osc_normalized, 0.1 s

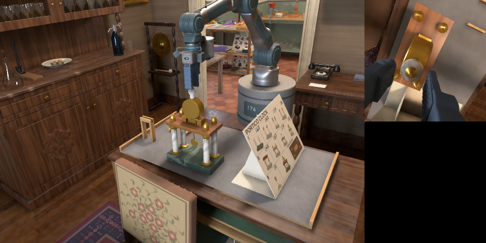R 673 -85 396, 0 1 -100, -99 -12 0, 41. Base. Camera 1615 543 796, -71 -54 -45, -58 82 -6

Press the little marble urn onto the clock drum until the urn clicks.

[-0.098, 0.014, 0.045, -0.006, 0.003, 0.000, 0.08, 0.000, 0.000, 0.000]
